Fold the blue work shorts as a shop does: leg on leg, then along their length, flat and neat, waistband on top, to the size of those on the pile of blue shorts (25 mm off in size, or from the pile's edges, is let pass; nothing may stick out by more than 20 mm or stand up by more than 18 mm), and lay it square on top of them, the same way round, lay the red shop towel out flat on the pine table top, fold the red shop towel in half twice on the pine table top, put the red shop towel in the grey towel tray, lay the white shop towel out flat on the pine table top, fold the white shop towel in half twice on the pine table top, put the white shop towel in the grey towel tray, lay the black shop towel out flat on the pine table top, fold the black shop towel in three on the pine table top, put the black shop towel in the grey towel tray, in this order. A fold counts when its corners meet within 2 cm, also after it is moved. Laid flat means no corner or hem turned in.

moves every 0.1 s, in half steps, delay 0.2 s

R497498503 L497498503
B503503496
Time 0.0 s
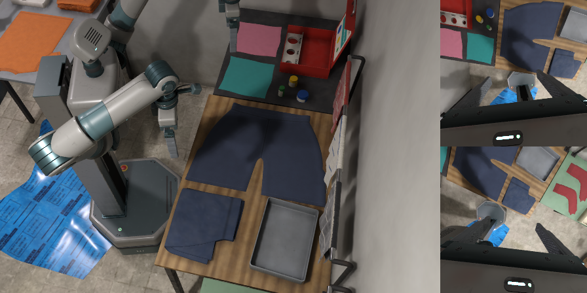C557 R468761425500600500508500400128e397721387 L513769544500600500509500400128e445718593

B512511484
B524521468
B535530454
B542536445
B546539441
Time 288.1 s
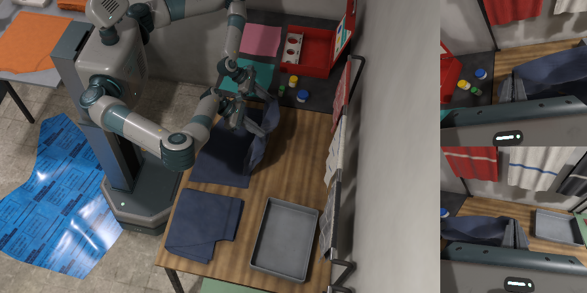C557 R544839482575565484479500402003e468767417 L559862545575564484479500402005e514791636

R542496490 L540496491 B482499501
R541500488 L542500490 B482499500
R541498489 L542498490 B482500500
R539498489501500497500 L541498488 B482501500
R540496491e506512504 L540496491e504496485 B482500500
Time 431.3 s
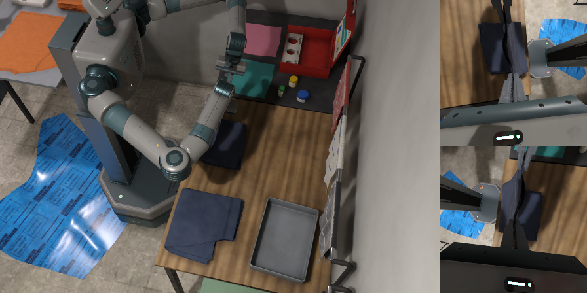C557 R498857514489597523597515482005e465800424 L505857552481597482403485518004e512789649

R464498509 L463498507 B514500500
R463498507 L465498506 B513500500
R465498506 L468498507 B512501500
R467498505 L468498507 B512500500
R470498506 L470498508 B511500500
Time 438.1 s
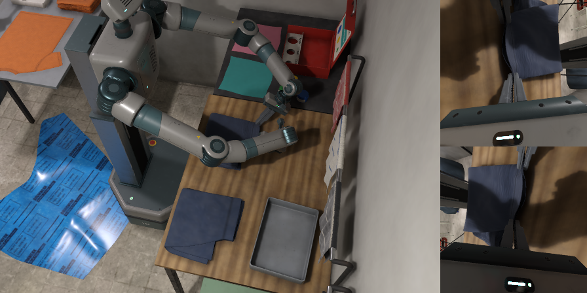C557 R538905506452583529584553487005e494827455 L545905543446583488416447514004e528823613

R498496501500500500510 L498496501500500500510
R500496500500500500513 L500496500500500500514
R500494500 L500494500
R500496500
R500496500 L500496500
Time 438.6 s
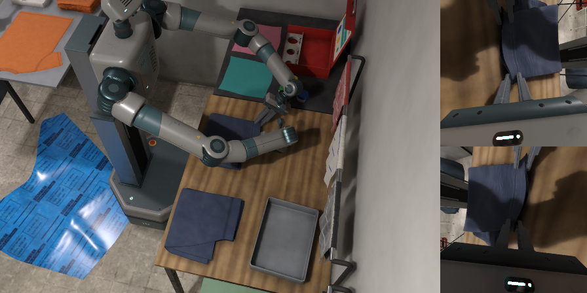C557 R539904506452583529584553487018e494827455 L545904543445583488416447514018e528823613

hold
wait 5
L496498502
hold
hold
L496498502
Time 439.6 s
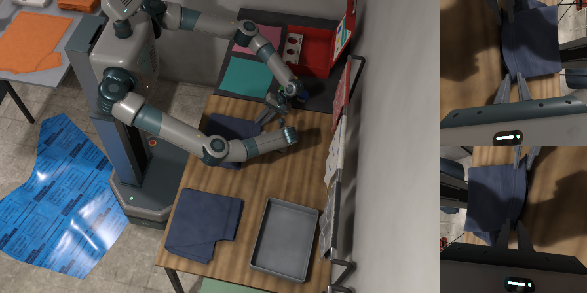C557 R539904506452583529584553487018e494827456 L545904543445583488416447514018e528823613

hold
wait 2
R508494498 L508494498
R518490496499500498500 L520490495499500498500
R534480492 L534480492e503484461
R540472491500500496500 L540472491497500495500
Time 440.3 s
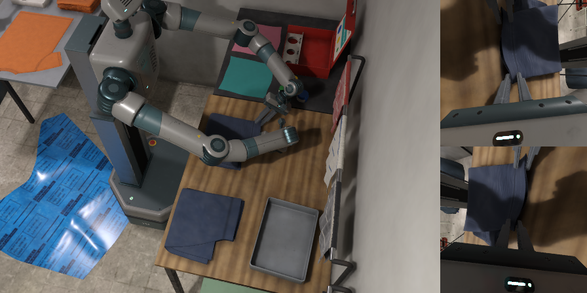C557 R541904505452583529584553487018e495826457 L547904543446583488416447514018e528823612

R536460491499500489500 L538458492499500489500
R526450494497500481500 L526450494497500481500
R512446496495500476500 L512446496497500477500
R500446500496500473500e480466429 L500446500496500473500
R486452503495502471500e474468421 L486452503495500471500
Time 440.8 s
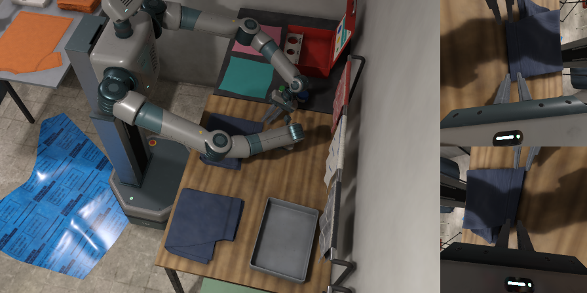C557 R547896504459587527588546486018e496821455 L553896542453587487412454514018e530816613

R471458505496502470500 L474458506495500471500
R460462509497500472500 L460464509496500473500
R453464510498500474500 L453464510495500476500e495466567
R450468512497500477500 L449466510495500476500
R448470512496500479500 L450468512496500478500
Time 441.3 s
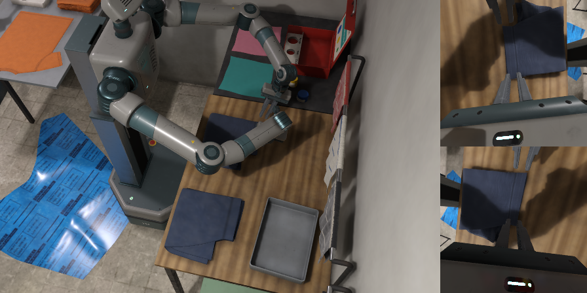C557 R542888505478595524595526485018e489815437 L548888543471594484405474516018e530808628

R455474509498500483500 L455476509496500484500
R466480508498500487500 L466480508496500488500
R479488504 L479488504
hold
hold
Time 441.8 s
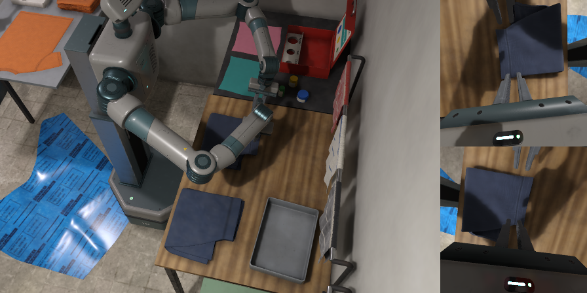C557 R534883507490597522598514484018e484813429 L540883544483597481402486516018e528803638

hold
hold
hold
B497500500
B488498500
L496498502 B474496500
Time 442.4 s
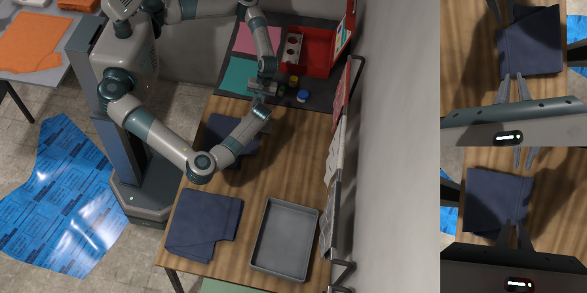C557 R534883507490597522598514484018e483813429 L540883544483597481402486516018e528803638

B460494500
B449493501
B441492501
B437492501
B436491500
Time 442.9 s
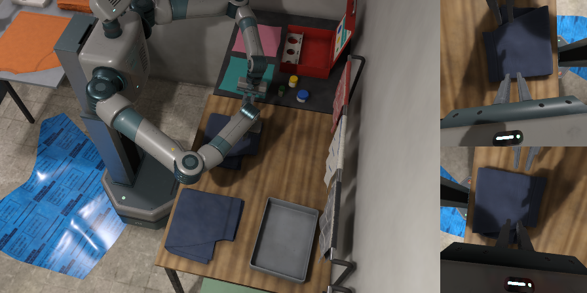C557 R516883508490597522598514484018e462813430 L522883546483597481402486516018e507803640

B438491500
B443492500
B452494501
B463495501
B476497500
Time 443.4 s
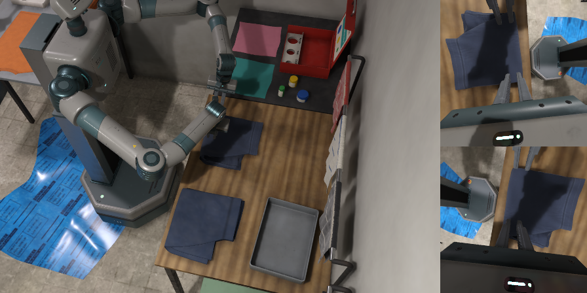C557 R484883511490597522598514484018e432813433 L490883548483597481402486516018e476803642

hold
hold
hold
hold
hold
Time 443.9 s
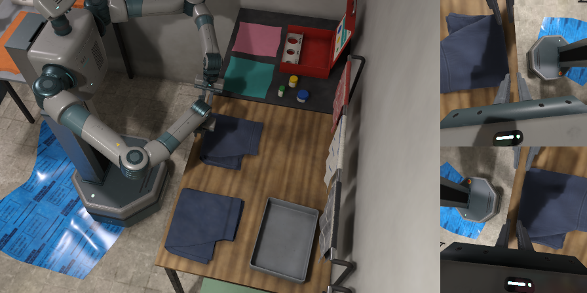C557 R477884511489597523598514484018e426813434 L483884549483597481402486516018e470803642

hold
hold
hold
hold
hold
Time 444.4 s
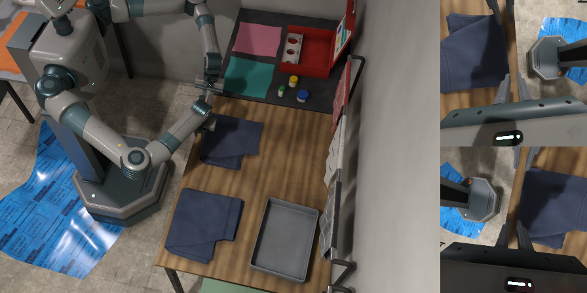C557 R476883511490597522598514484018e426813433 L482883549483597481402486516018e470803643

hold
hold
R502498495499500498504 L506498499499494498504
R506500490496500497511 L518498496501486497511
R514504484496502496500 L531500491502478495500
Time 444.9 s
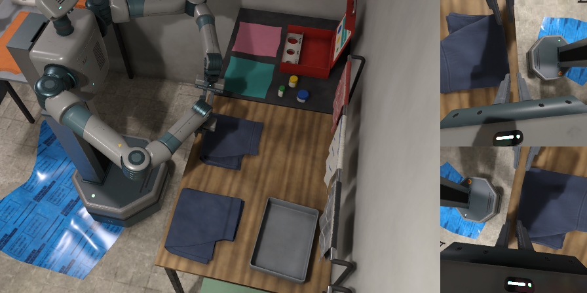C557 R476883511490597522598514484021e426813433 L482883549483597481402486516018e470803643

R517504480494502496507 L539500488502472495507
R520506477493502495500 L544500485501468493500
R521506474493502495508 L546500484501466493507
R521508474493502495500 L547500483501464493500
R520508477495502494507 L547500483501464493508
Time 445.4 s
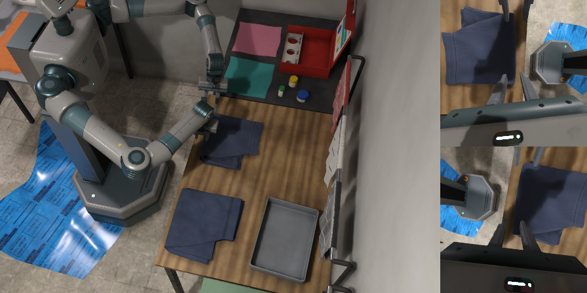C557 R480884508493598519598511483044e426812433 L490883547490597480401489499043e471803641

R520508477493502495500 L547500483501464493500
R521508479493502495507 L547502483503466492507
R521508479493502495500 L547502481503466492500e507498465
R521508479492502493507 L547504481503466492507e507496465
R521510479492502493500 L547504481501464493500e507494465
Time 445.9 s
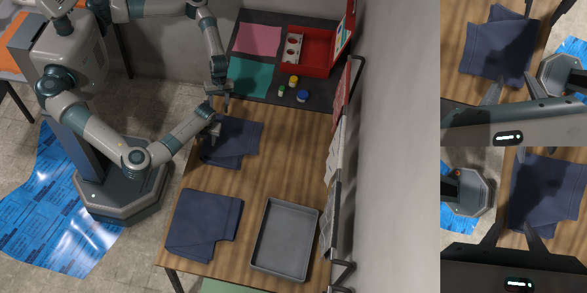C557 R484886503496599514598507481058e426812434 L500884544500598479404494474058e472803636

R521512479493502495507 L547504481501464493507e506500463
R522510480495502494500 L547504481501466493500
R520510481495502494505 L547504483501466493505
R521512483494502496500 L547506481499466494500
R520512481495500498505 L547506481499464494506
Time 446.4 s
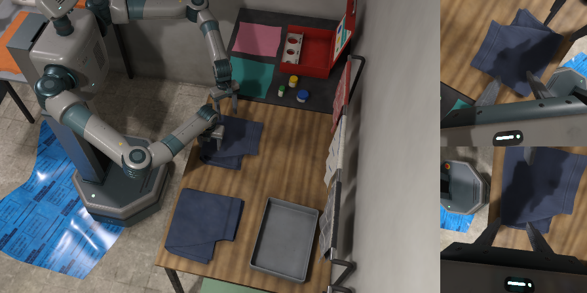C557 R489889498501600510598501479077e427812434 L510885540509598482413499450077e473802629

R519512484496500500500 L544510481497464495500
R519512484496500500505 L544512481497464495506
R519514484 L544516481497466495500
R520514486496500500505 L543518479497466495506
R520516486 L545520478497466495500
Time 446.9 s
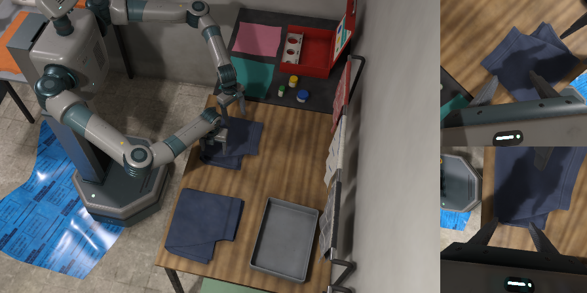C557 R494892495501600506598500479087e428813436 L520888536517597484429501430089e473805622

R520516486496500500505 L544522476497464495506
R520516486496500500500 L545524478497464495500e496520442
R520516486496500500506 L543526479497464495506e496518437
R520516486496500500500 L545526478497466495500
R520518486496500500505 L544528476497466495505
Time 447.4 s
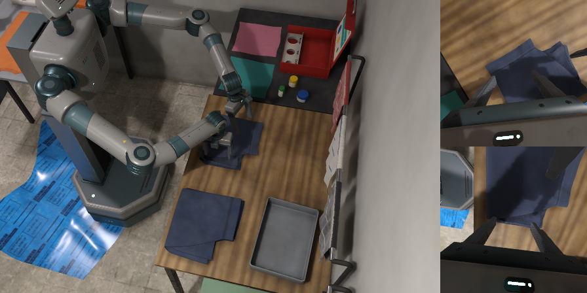C557 R498895492501600504598500479103e430814439 L529893531523596488448501414107e473808611

R519518488496500500500 L544528476496464496500
R519518488496500500500 L541528475496466496503
R515516490 L535524481497470495500
R511512495 L526518485498478496500
R505506497498500501500 L514508493
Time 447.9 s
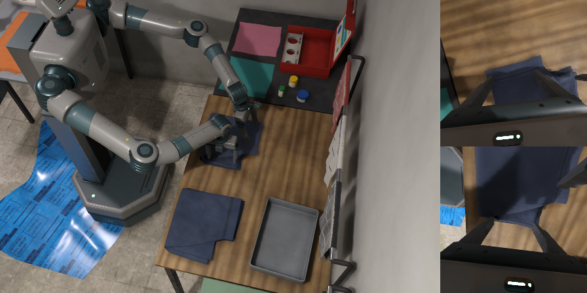C557 R503900489500600501598500479108e432816443 L539899526528596492471500404115e471813597

R502502499498500501503 L505502497499494498500
hold
hold
hold
hold
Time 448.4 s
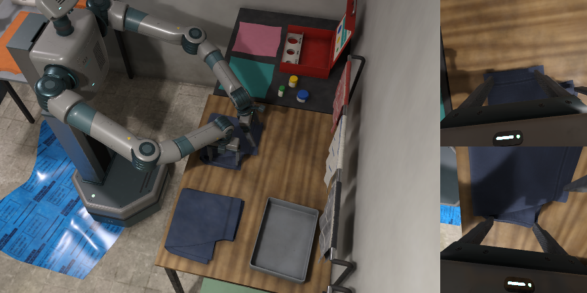C557 R504901488500600500598500479111e432816444 L542901524530595494479500402115e470814593

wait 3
R497496504
hold
hold
R497504504 L496502502
R498510501 L498508501
R498520501 L498518501
R498526501 L498524501
